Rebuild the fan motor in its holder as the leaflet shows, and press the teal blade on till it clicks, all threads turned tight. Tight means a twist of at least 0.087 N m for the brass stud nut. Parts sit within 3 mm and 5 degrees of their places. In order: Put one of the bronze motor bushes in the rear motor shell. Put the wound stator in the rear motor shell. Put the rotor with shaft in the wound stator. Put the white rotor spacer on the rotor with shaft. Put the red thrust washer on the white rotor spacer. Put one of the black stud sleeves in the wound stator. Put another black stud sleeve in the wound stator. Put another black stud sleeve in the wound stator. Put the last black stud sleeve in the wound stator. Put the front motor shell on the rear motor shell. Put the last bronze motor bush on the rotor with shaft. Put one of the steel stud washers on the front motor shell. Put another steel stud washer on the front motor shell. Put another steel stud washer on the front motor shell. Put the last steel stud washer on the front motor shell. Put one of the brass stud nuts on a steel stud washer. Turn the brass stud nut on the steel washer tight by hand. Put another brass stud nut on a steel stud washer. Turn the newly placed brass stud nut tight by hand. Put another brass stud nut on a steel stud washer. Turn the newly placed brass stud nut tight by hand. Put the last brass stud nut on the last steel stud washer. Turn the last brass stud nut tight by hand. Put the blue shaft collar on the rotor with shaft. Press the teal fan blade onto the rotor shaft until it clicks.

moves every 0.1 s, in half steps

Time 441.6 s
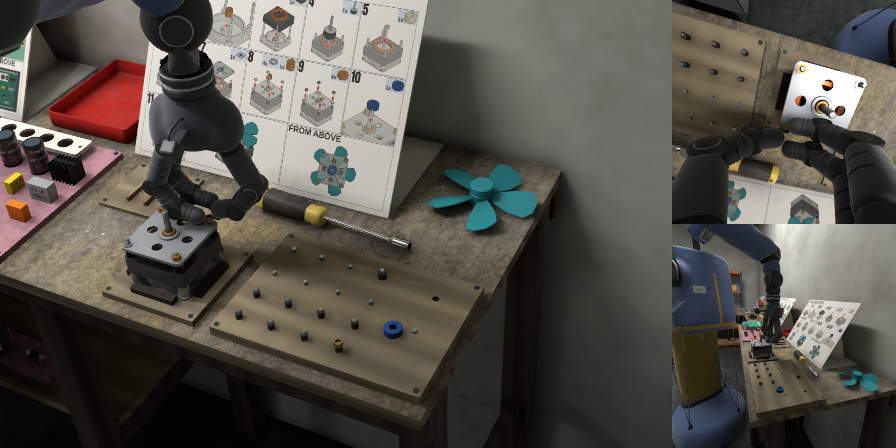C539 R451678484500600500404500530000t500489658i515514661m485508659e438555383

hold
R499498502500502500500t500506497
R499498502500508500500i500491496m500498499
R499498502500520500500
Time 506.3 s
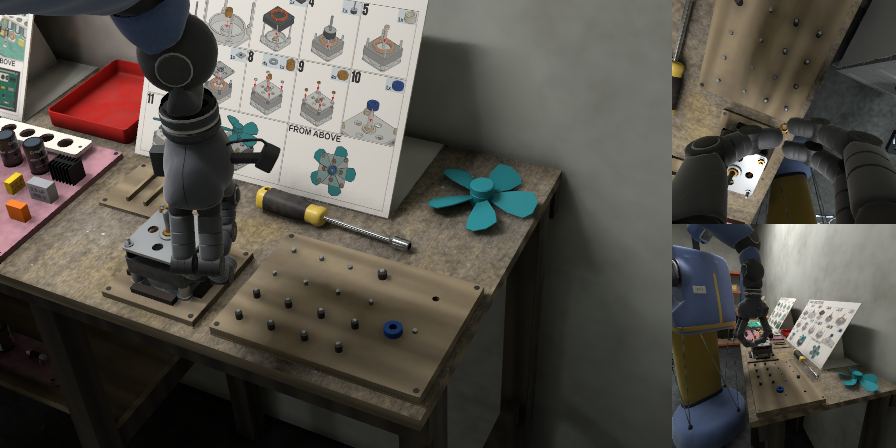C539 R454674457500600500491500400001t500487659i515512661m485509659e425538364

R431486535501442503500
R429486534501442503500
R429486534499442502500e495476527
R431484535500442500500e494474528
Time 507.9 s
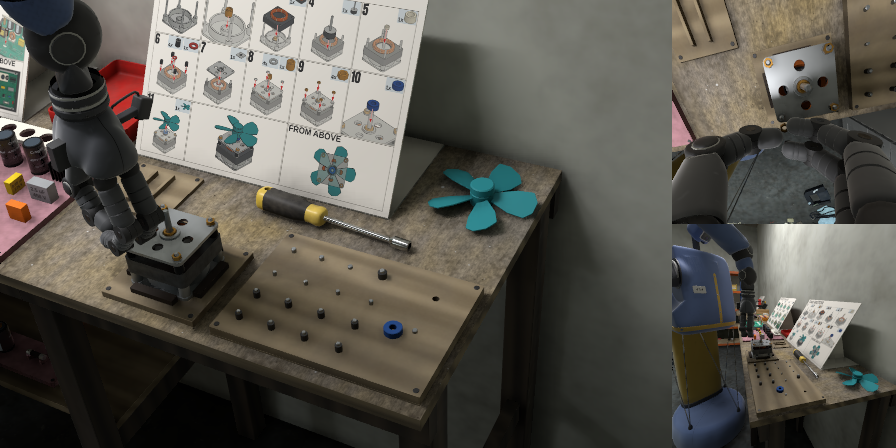C539 R424675471500600501572501431001t500487659i515512661m485509659e425530379

R499500502
hold
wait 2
R497498501498500499500
hold
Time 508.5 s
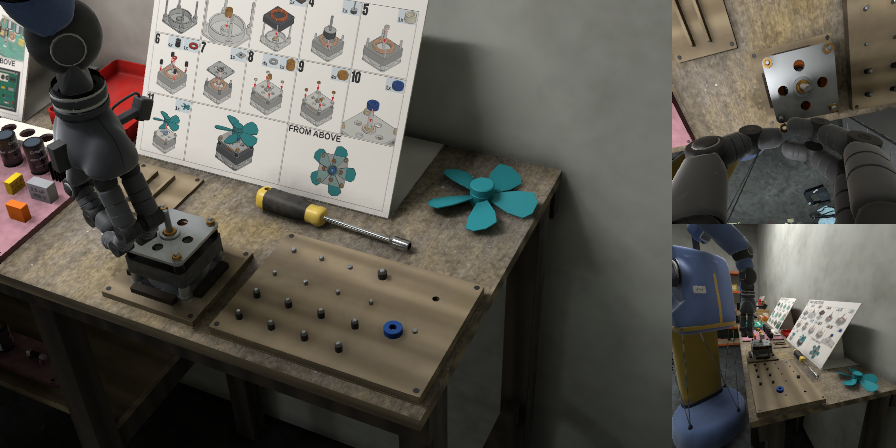C539 R425675471500600500572500430001t500487659i515512661m485509659e425530379

hold
R498498508
R500500513
R499504511
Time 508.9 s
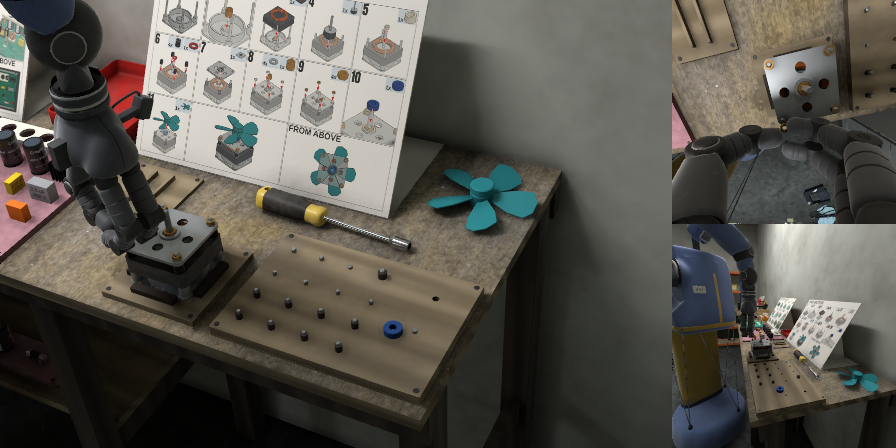C539 R425675472500600500572500430001t500487659i515512661m485509659e425530381

R499504506
R498504504
R497502501e500502500
hold
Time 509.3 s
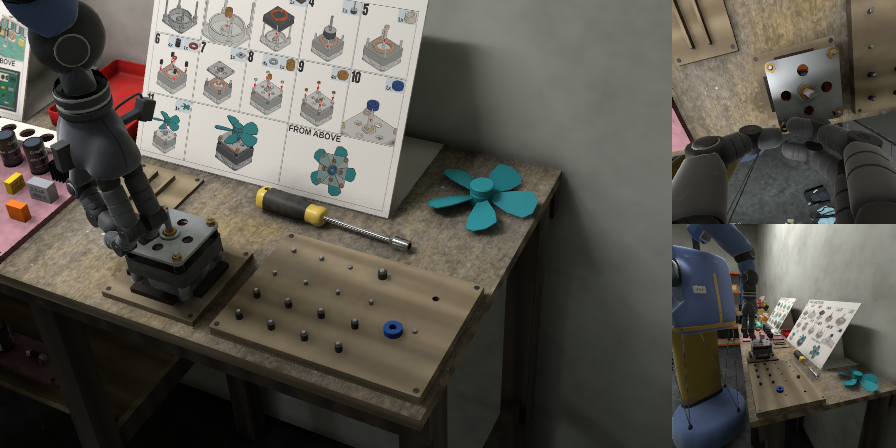C539 R425676473500600500572500430001t500487659i515512661m485509659e426531382

hold
hold
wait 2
R498500504
hold
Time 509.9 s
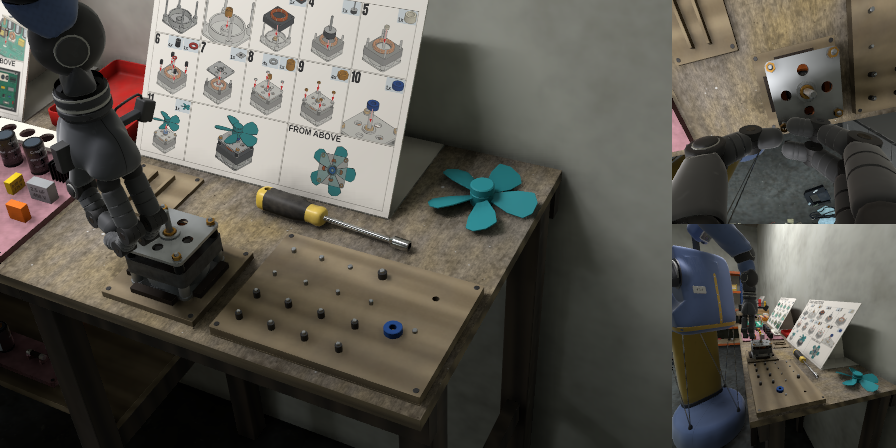C539 R425677473500600500572500430001t500487659i515512661m485509659e426531382

R498502504
hold
R497502501
R497502501
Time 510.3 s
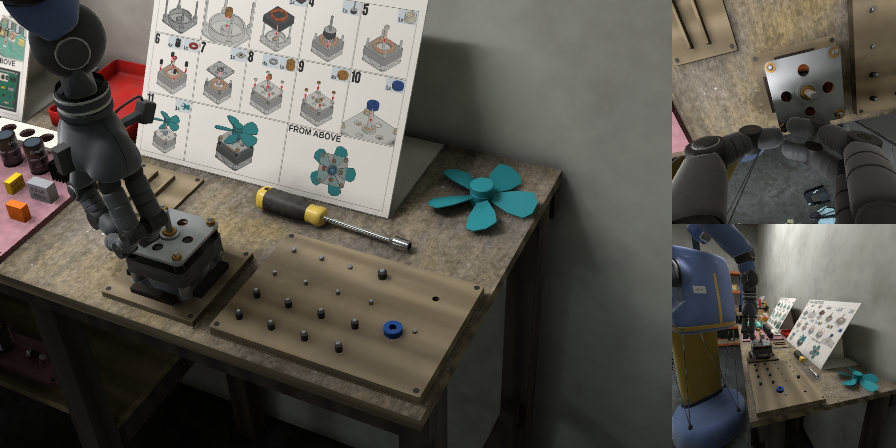C539 R425677473500600500572500430001t500487659i515512661m485509659e426531382

R497504501
R499504502
R499498502
hold
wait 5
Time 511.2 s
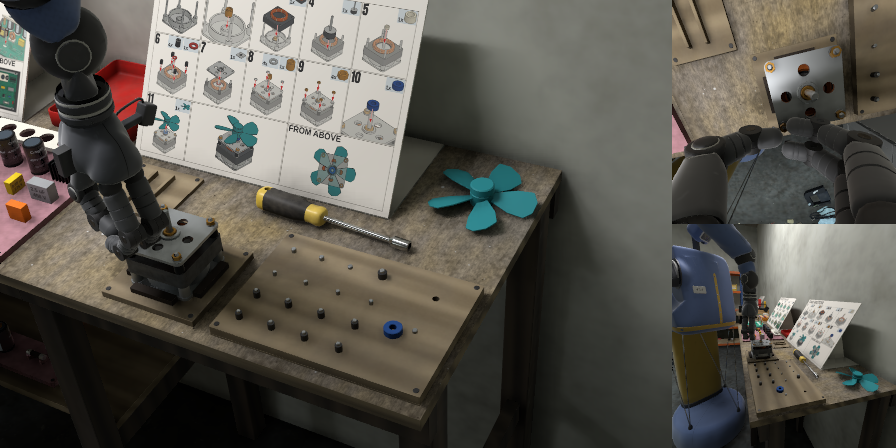C539 R425678473500600500572500430001t500487659i515512661m485509659e426532383

R496496503500508500500
R496496503500520500500t500504498i500494497m500499500
R495498504500550500500t500506497i500492496m500497499
R494498506500578500500t500507496i500491495m500496498e508516493
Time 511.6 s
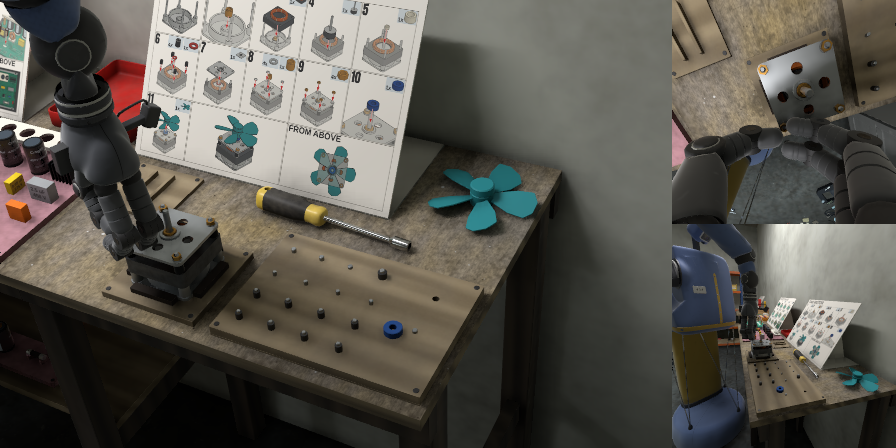C539 R425678473500600500563500423001t500487659i515512661m485508659e427533382

R496498507498592499500e509516496
R498498508498594499500e511518497
R498498508498594499500t500507496e510520494
R499498506500594500500e508520493
